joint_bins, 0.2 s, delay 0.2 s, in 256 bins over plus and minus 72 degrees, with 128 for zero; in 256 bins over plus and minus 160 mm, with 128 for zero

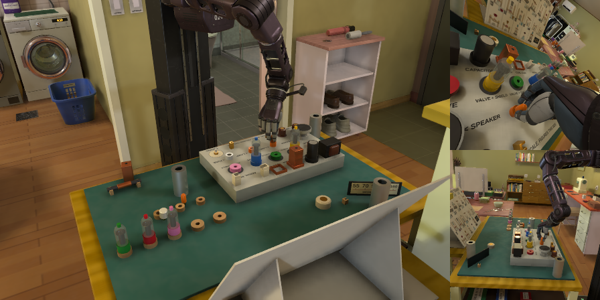R joints 88 6 -145 98 -108 73 -3, 414 -117 89, -1 0 -100, 28 -96 0, 11, tips 13 27 105, 20 51 105, 5 51 106, -8 34 56, -18 33 50. Torso joints 808. Base. Camera 999 -1020 640, -58 66 -49, 76 64 -4

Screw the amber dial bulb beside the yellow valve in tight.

123 131 138 112 150 134 138 23 128 128 127 128 128 128 128 129 127 128 128 128 128 128 128 128 128 128 128
